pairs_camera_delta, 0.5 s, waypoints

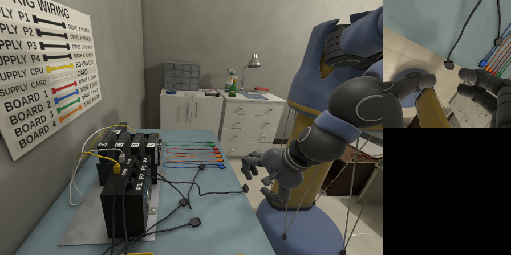R 212 181 556, -19 57 80, -52 -75 41, 36, tips 0 -30 159, 15 28 160, -15 29 160. Base. Camera 1231, 7 -91 -41

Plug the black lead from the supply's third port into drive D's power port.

position x=-5 y=+12 z=+6 rotation rx=+6.5 ry=-20.5 rz=-2.6 grip=+1 index index_x=+0 index_y=+0 index_z=+0 middle middle_x=+0 middle_y=+0 middle_z=+0 | base forward=+0 left=+0 turn_left=+0.0
